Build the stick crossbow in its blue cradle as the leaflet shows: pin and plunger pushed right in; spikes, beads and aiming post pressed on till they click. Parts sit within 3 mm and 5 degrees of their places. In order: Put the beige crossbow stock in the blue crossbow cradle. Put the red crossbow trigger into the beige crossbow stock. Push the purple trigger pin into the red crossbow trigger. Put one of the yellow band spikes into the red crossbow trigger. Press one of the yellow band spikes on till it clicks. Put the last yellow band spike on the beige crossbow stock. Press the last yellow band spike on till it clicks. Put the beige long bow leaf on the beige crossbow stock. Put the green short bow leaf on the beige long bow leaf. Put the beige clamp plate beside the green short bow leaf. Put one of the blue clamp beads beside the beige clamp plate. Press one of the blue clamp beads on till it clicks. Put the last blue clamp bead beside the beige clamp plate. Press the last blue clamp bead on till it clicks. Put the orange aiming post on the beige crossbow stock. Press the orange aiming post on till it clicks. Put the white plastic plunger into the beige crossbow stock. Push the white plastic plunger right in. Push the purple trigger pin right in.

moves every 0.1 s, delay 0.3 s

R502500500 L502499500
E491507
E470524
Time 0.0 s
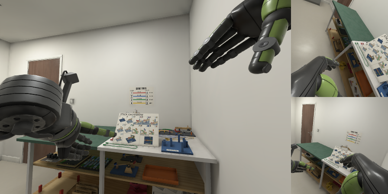C497 R530483288445579527487460591096t515488623i521606624m504606625r487607622l472604602e570529256 L462530330553546571584459464096t515512623i521394624m504394625r487393622l472396602e395531270 E542497

E438548
E405574
E378595
E361609
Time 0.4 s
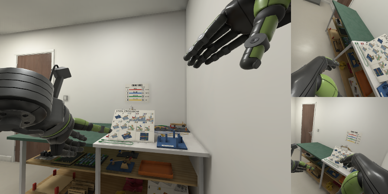C500 R526482290444579523480460590096t515488623i521606624m504606625r487607622l472604602e568528261 L455528327548546574586459470096t515512623i521394624m504394625r487393622l472396602e392530262 E538500

E355613
E361608
E380594
E409572
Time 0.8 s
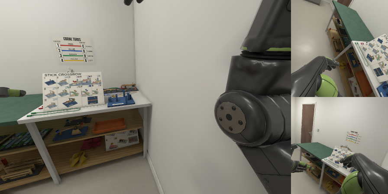C523 R491472294440579492439460568096t515488623i521606624m504606625r487607622l472604602e542519290 L411519291505546589590459516096t515512623i521394624m504394625r487393622l472396602e388520204 E508524

E444544
hold
hold
hold
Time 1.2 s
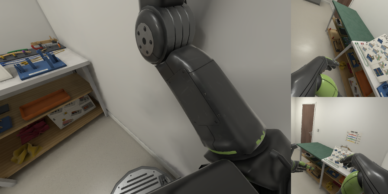C545 R460464285451579464413460530096t515488623i521606624m504606625r487607622l472604602e506510306 L391510244462546580571459558096t515512623i521394624m504394625r487393622l472396602e413512156 E479546

hold
hold
hold
hold
R501497502 L500497501
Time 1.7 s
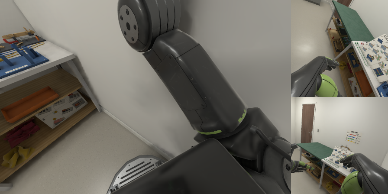C548 R456463283453579461412460525096t515488623i521606624m504606625r487607622l472604602e502509306 L390509238457546577567459562096t515512623i521394624m504394625r487393622l472396602e417511152 E476549

R501493502e500493500 L500493501e499494500
R501488501e499488500 L501488501e499488499
R500484501e499484500 L501483502e499484499
R500480502e500480499 L501480502e500481500
R501475502e501476498 L500475501e501478501
R501473502e502474498 L500472501e501477501
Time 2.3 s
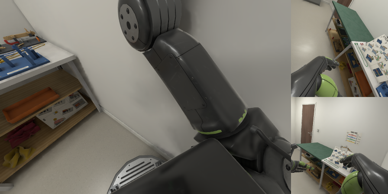C548 R456462283453579461412460525096t515488623i521606624m504606625r487607622l472604602e502509306 L390509237457546577567459562096t515512623i521394624m504394625r487393622l472396602e417511152 E476549

R501476502e501477499 L501476501e500478501
R500478502e500478499 L501478502e500479500
R500480501e499481500 L501480502e499480500
R500480501e499480500 L500479502e499480500
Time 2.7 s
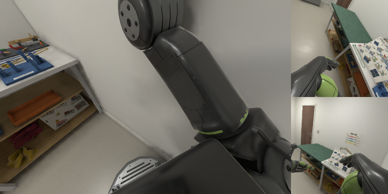C548 R456461283453579461412460525096t515488623i521606624m504606625r487607622l472604602e502507306 L390507237457546577567459562096t515512623i521394624m504394625r487393622l472396602e418510152 E476549

R501479502e500480500 L500478501e500480500
R501479502e500480500 L501479501e500480500
R501479502e500480500 L501479501e499480500
R501478502e500479499 L501478502e499479500
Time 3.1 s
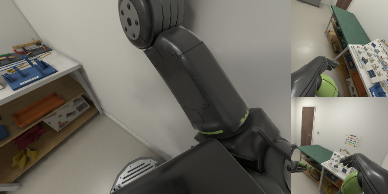C548 R456461283453579461412460525096t515488623i521606624m504606625r487607622l472604602e502507306 L390508237457546577567459562096t515512623i521394624m504394625r487393622l472396602e418510152 E476549

R501479502e499480500 L501479502e499480500
R501480501e499480500 L501479502e500480500
R500481501e499481500 L500480501e500481500
R500480501e500480500 L500479501e500481500
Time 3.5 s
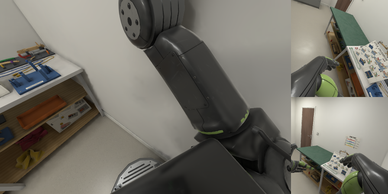C548 R456461283453579461412460525096t515488623i521606624m504606625r487607622l472604602e503507306 L390507237457546577567459562096t515512623i521394624m504394625r487393622l472396602e418510152 E476549

R501479502e500480500 L501479501e499481500
R502479502e499480500 L501479501e499480500
R501478501e499479500 L501478502e500479500
R500478501e499479500 L501478502e500479500
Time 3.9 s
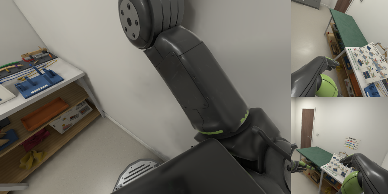C548 R456461283453579461412460525096t515488623i521606624m504606625r487607622l472604602e503507306 L390507237457546577567459562096t515512623i521394624m504394625r487393622l472396602e418510152 E476549

R501478502e500479500 L501478501e499479500
R501478502e500479500 L501477501e499479500
R501480501e499481500 L501479501e499480500
R501484501e497485502 L501484501e498483499
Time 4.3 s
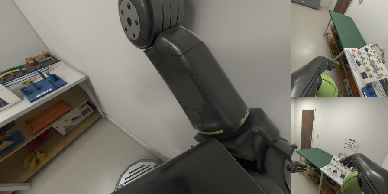C548 R456461283453579461412460525096t515488623i521606624m504606625r487607622l472604602e503507306 L390508237457546577567459562096t515512623i521394624m504394625r487393622l472396602e418510152 E476549

R501489501e497490502 L501489501e498488499
Re498495501 L501494501e499494499
hold
L501498501
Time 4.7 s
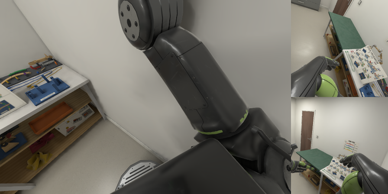C548 R456462283453579461412460525096t515488623i521606624m504606625r487607622l472604602e502508306 L390508237457546577567459562096t515512623i521394624m504394625r487393622l472396602e418510152 E476549

R502498501
hold
hold
R501497501 L501496501
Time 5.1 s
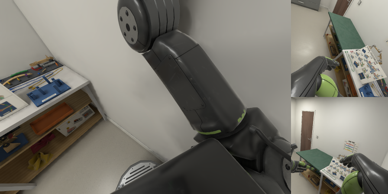C548 R456463283453579461412460525096t515488623i521606624m504606625r487607622l472604602e502509306 L390509237457546577567459562096t515512623i521394624m504394625r487393622l472396602e418511151 E476549

R501490501e500491499 L501490501e500492500
R501482501e500482499 L501482501e499483500
R502475501e501476499 L501475501e500478500
R501473502e502474498 L501473501e501477501
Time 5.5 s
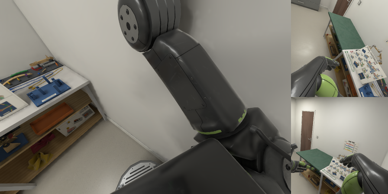C548 R456462283453579461412460525096t515488623i521606624m504606625r487607622l472604602e502509306 L390509237457546577567459562096t515512623i521394624m504394625r487393622l472396602e418511152 E476549

R501476501e501476498 L501475501e500478500
R501479501e499480500 L501478501e499480500
R501480501e499480500 L501479501e499480500
R501481500e499481500 L501481501e499481499
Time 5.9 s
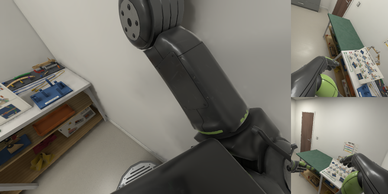C548 R456461283453579461412460525096t515488623i521606624m504606625r487607622l472604602e503507306 L390507237457546577567459562096t515512623i521394624m504394625r487393622l472396602e418510152 E476549

R501486500e496486502 L501486501e498484498
hold
L501498500
hold
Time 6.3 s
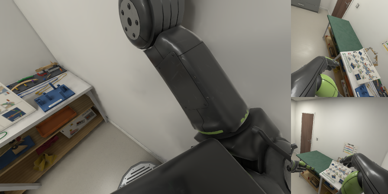C548 R456461283453579461412460525096t515488623i521606624m504606625r487607622l472604602e503507306 L390508237457546577567459562096t515512623i521394624m504394625r487393622l472396602e418510152 E476549

hold
R503498500
hold
L502499502501501499500
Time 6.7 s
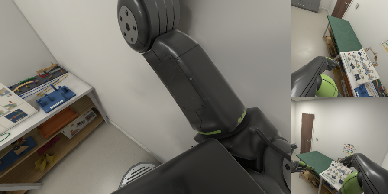C548 R456463283453579461412460525096t515488623i521606624m504606625r487607622l472604602e502509306 L390509237457546577567459562096t515512623i521394624m504394625r487393622l472396602e418511151 E476549

L503502506503502496500
L504505511506503493500e494504500
L506508515509505489500e492506500
L509510519512507485500e489510500
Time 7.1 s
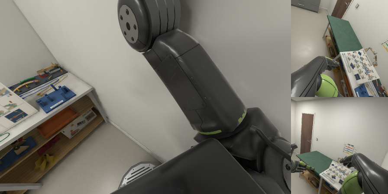C548 R456463283453579461412460525096t515488623i521606624m504606625r487607622l472604602e502509306 L390509238458546578567459561096t515512623i521394624m504394625r487393622l472396602e417511151 E476549

L513510524515508481500e485512501
L517509527518509476500e483515502
L522507530520510471500e481516504
L526503531521510466500e479518505
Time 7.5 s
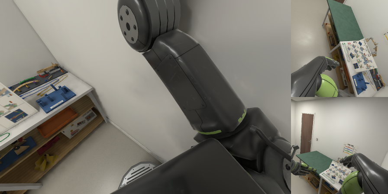C548 R456463283453579461412460525096t515488623i521606624m504606625r487607622l472604602e502509306 L393513244471541586563441550096t515512623i521394624m504394625r487393622l472396602e414514152 E476549

L529496531522509460500e476520507
L531489530522508454500e474522509
L531481527521508449500e473524512
L528473524519508445500e473525514
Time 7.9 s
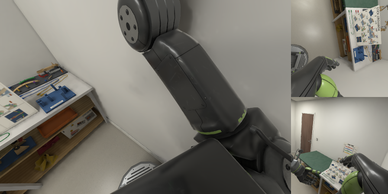C548 R456463283453579461412460525096t515488623i521606624m504606625r487607622l472604602e502509306 L402516257497520598536409520096t515512623i521394624m504394625r487393622l472396602e406520153 E476549

L522467521516507440500e473525517
L514463519512507436500e473525520
L504461518508508433500
L493464519503509431500
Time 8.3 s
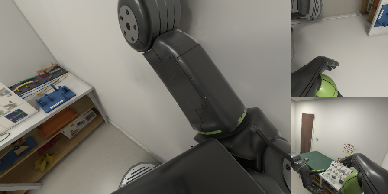C548 R456463283453579461412460525096t515488623i521606624m504606625r487607622l472604602e502509306 L415507269510485598464407489096t515512623i521394624m504394625r487393622l472396602e396529158 E476549

L484469522498509430500
L477478527494510430500
L473490533490510431500
L472502539485510433500
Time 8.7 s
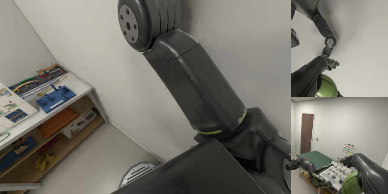C548 R456463283453579461412460525096t515488623i521606624m504606625r487607622l472604602e502509306 L416491277495469595402482490096t515512623i521394624m504394625r487393622l472396602e385538167 E476549

L476515543481510435500
Re499499499 L482526546478510438500e486513537
L491536547475509443500e489510537
L500543544474507448500e491507535
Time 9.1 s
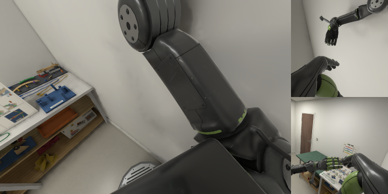C548 R456463283453579461412460525096t515488623i521606624m504606625r487607622l472604602e502509306 L404488291490494599434575497096t515512623i521394624m504394625r487393622l472396602e376546181 E476549

L508552540472505452500e493506533
R502499499 L515554534471503458500e495503531
L521555527470503464500e497503531
L525552520471502469500e498501528
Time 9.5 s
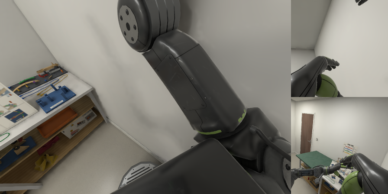C548 R457463283453579461412460525096t515488623i521606624m504606625r487607622l472604602e502509306 L400505311515530594511594469096t515512623i521394624m504394625r487393622l472396602e371552197 E476549

L527549513473501474500e499500524
L526542507475500480500e500498522
L523537503478500485500e501499520
L520529500481499488500e501498517
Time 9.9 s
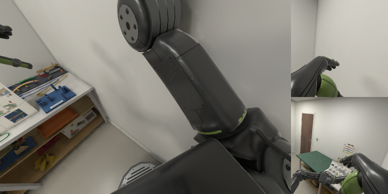C548 R456463283453579461412460525096t515488623i521606624m504606625r487607622l472604602e502509305 L408530323543551575553552434096t515512623i521394624m504394625r487393622l472396602e370553210 E476549

L517523498485499491500
L513516498489500494500
L508510498493500497500
hold
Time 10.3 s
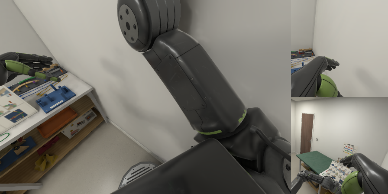C548 R456463283453579461412460525096t515488623i521606624m504606625r487607622l472604602e502509305 L418547324558559556563512423096t515512623i521394624m504394625r487393622l472396602e370552218 E476549

hold
hold
hold
L502498499
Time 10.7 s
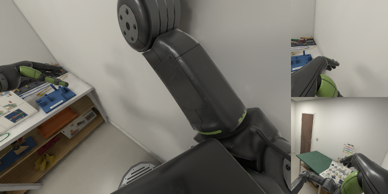C548 R456463283453579461412460525096t515488623i521606624m504606625r487607622l472604602e502509305 L422552324561562550563500423096t515512623i521394624m504394625r487393622l472396602e370553221 E476549

L503498499
L503498499
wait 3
L502498500e501510505
Le502518509
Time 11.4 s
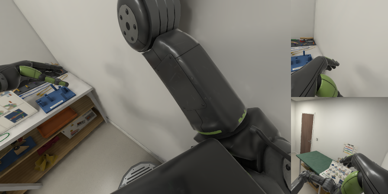C548 R456463283453579461412460525096t515488623i521606624m504606625r487607622l472604602e502509305 L422552324561562550563500422096t515512623i521394624m504394625r487393622l472396602e370552221 E476549

Le503524511
Le505524513
L502499499e506525513
Le508527515
